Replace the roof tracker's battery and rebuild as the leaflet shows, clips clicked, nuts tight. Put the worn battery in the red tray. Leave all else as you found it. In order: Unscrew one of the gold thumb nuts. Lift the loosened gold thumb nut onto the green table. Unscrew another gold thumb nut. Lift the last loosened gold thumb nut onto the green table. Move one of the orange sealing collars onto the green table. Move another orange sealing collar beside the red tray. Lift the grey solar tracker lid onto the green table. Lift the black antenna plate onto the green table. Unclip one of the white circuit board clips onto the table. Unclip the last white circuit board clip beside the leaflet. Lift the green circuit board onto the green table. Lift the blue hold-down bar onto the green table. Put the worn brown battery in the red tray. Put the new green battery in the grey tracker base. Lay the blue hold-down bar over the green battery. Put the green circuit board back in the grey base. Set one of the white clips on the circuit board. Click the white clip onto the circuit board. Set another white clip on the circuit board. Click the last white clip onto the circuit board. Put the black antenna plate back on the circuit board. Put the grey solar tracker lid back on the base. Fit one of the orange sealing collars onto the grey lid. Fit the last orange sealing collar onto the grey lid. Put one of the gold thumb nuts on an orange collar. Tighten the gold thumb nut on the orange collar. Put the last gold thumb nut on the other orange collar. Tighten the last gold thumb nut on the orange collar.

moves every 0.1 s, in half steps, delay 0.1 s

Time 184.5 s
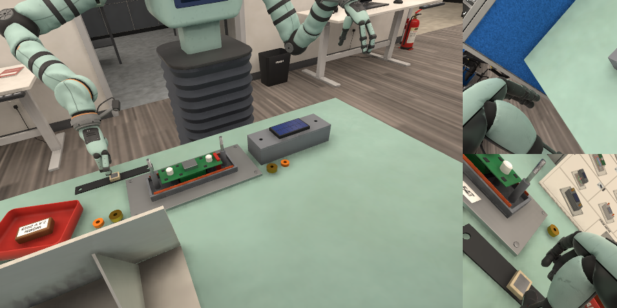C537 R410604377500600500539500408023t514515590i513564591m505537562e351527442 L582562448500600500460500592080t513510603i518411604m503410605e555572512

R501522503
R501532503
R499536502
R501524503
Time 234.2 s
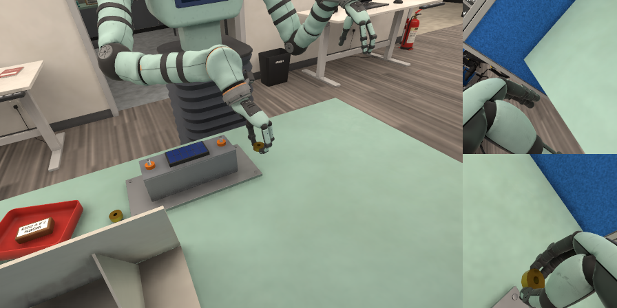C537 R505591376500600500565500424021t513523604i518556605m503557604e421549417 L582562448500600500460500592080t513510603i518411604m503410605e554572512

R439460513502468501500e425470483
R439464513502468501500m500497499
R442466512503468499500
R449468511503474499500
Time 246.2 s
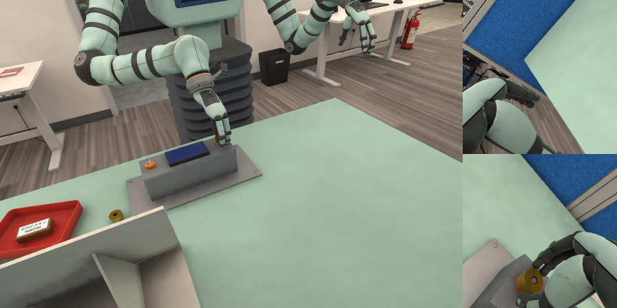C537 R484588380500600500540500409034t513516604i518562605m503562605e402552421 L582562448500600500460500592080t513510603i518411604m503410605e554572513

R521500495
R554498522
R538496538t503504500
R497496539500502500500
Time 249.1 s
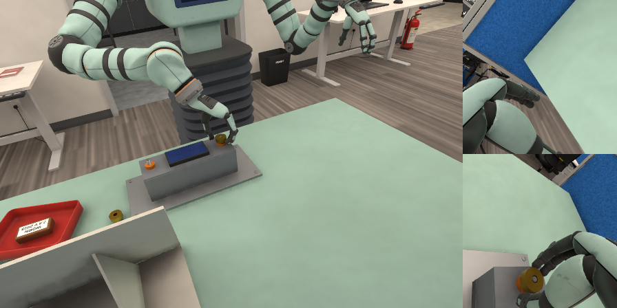C537 R484588380500600500593500465034t513516604i518562605m503562605e394541415 L582562448500600500460500592080t513510603i518411604m503410605e554572513

hold
hold
Rt500504500i500495500m500495500
Rt500510500m500490500
Ri500495500m500495500
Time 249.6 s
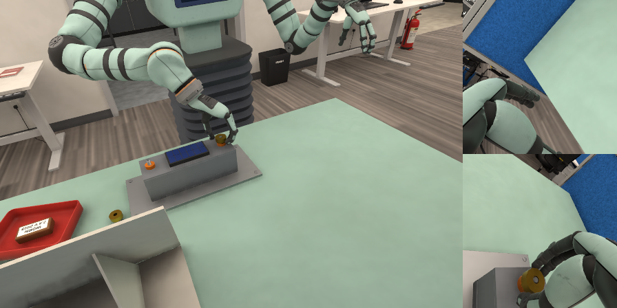C537 R484588381500600500593500464029t513518604i517559605m503560605e394541415 L582562448500600500460500592080t513510603i518411604m503410605e554572513

Rt500503500i500495500m500495500
Ri500497499m500499499
Rt501509498i500493498m500496499
R499498502t502516495i500489496m500494497
Rt502518495i499489497
R499496502500524500500t501512497i499492498m500495499
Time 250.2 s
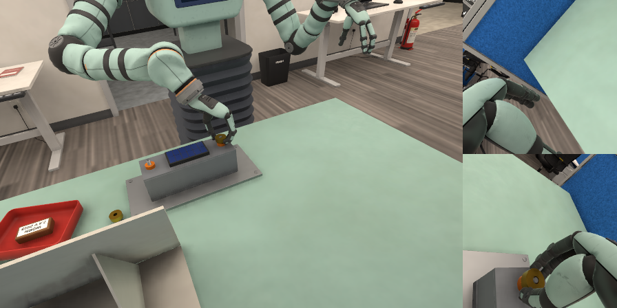C537 R484588381500600500593500465020t513523604i518555605m503555605e394541415 L582562448500600500460500592080t513510603i518411604m503410605e554572513

R499498502502566501500
R500498500500594500500
R500498500500604500500t503513497i500491498m501493498
R498498499500604500500t504515496i499490497
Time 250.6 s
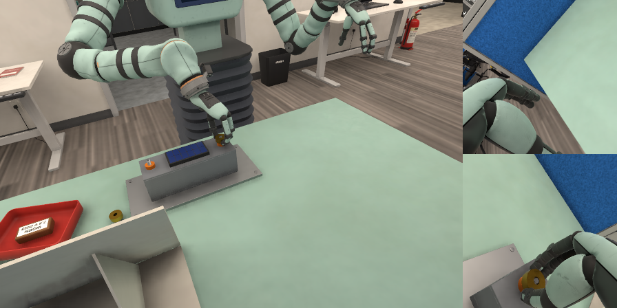C537 R484588381500600501563501422020t511523604i518555605m503556606e396546417 L582562448500600500460500592080t513510603i518411604m503410605e554572513

R498498499497606501500t505517495i499489497m501492497e585558531
R501496503497582501500t507518494i499489496
R503496504499538502500m500495498
R501496503499510502500t511518495
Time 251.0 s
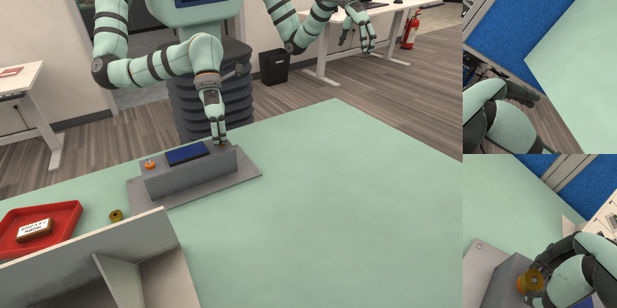C537 R484588380501600500503500400019t506523604i519554605m504554605e411557424 L582562448500600500460500592080t513510603i518411604m503410605e554572512

hold
Rt513518494i498490497m500494497
R501496503500524500500
R502496501500568500500t514518494
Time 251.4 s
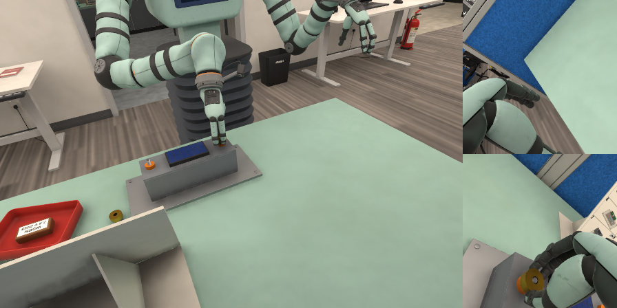C537 R484588380501600500499500400019t507523604i518554605m504554605e412557424 L582562448500600500460500592080t513510603i518411604m503410605e554572512

R503496499500596500500
R503496499500604500500
R506496501501582503500t508518495m500497499
R509498500500540504500i500490497
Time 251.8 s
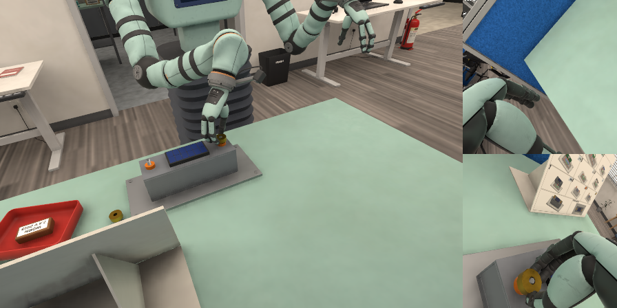C537 R483588380502600500436501423015t504524603i517553605m504550603e434564435 L582561448500600500460500592080t513510603i518411604m503410605e554572512

hold
hold
Rt513514497
R506496501t512511498i499492498m500499500
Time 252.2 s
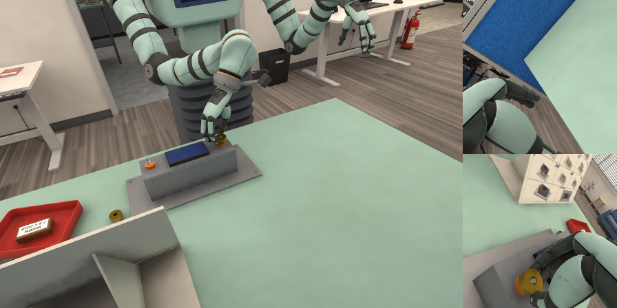C537 R483588380500600500429500430014t501526602i518553605m503551603e441563439 L582562448500600500460500592080t513510603i518411604m503410605e554572512

R506496501501500498500t512501500i499501499m500506501e497496492
Rt512489502i499511500m500513501e497496492
Rt511485502i500513500m500515501
Rt508487502i500512501
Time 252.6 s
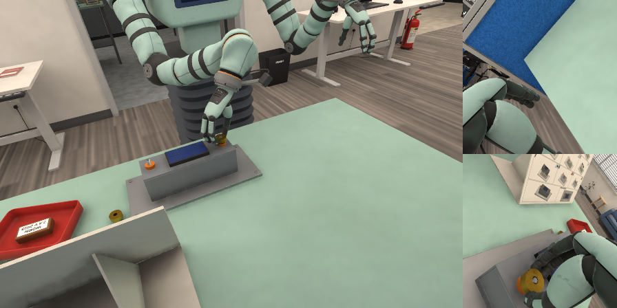C537 R484588380500600500429500430028t509520604i517560605m503560605e441563438 L582562448500600500460500592080t513510603i518411604m503410605e554572512

Rt503492500i500506500
Rt501497500i500501500
Rt499500500
R497486501
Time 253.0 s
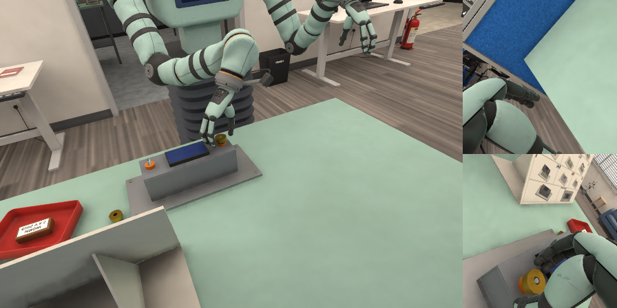C537 R484588380500600500429500430045t514510604i518568605m503568605e441563438 L582562448500600500460500592080t513510603i518411604m503410605e554572512

R497466501
R489454494500492500500
R472452485500480500500
R452464475500472500500
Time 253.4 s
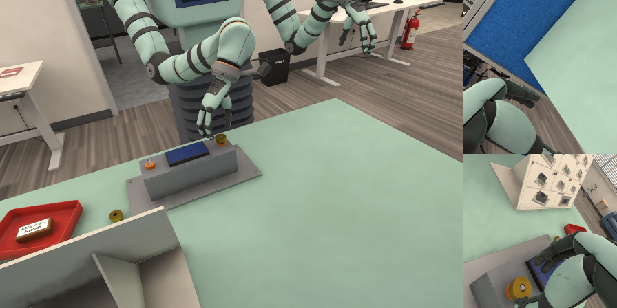C537 R483581379501600500432501426045t513511605i518567605m503568605e442562438 L582562448500600500460500592080t513510603i518411604m503410605e554572512

R434482463500468500500
R424496455500464500500
R424506455500464500500
R425510458500464500500
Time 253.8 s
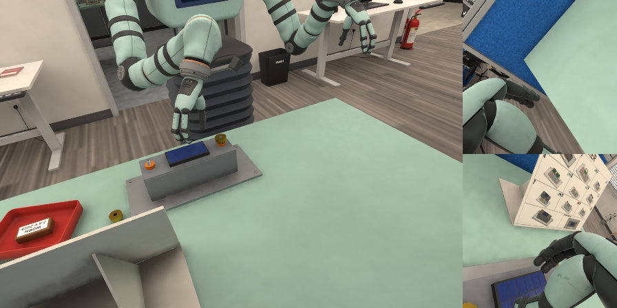C537 R469578370500600500453500412045t513511605i518567605m503568605e424562430 L582562448500600500460500592080t513510603i518411604m503410605e554572512

R425510458501464498500
R426510456501464498500
R424510455500464500500
R424510455499464497500
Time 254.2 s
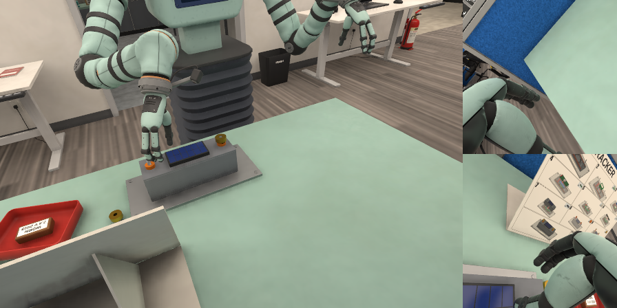C537 R452581360499600500480500402045t513511605i518567605m503568605e399555424 L582562448500600500460500592080t513510603i518411604m503410605e554572512

R424512455499464497500
R426514456499464497500
R428522457501464498500
R435534461500466500500
